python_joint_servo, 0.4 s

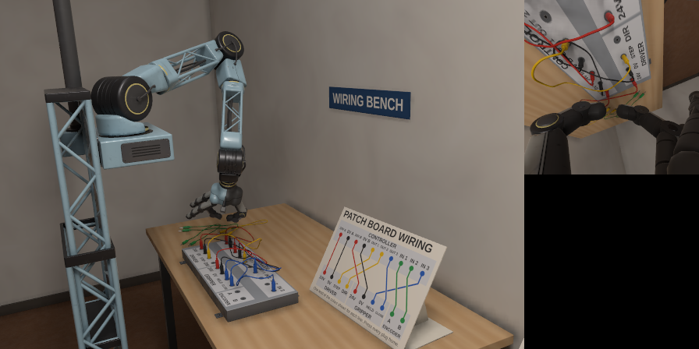R joints -32 71 -34 142 -63 -70 -80, 386 94 191, 3 48 -88, -86 46 22, 15, tips 0 -21 158, 30 124 157, 0 18 159, -30 124 157. Torso joints 824. Base. Camera -148 -1488 765, 39 89 -24, 91 -41 -5
arm.servo_j([-0.557, 1.244, -0.594, 2.484, -1.106, -1.219, -1.394])
arm.gripper.move(0.015)
arm.move_thumb(0.000, -0.021, 0.158)
arm.move_index(0.030, 0.124, 0.157)
arm.move_middle(0.000, 0.018, 0.159)
arm.move_ring(-0.030, 0.124, 0.157)
torso.move(0.824)
base.move(0.000, 0.000, 0.000)

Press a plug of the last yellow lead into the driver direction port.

arm.servo_j([-0.764, 1.041, -0.574, 2.446, -1.101, -0.850, -0.814])
arm.move_thumb(0.000, -0.020, 0.157)
arm.move_ring(-0.030, 0.123, 0.158)
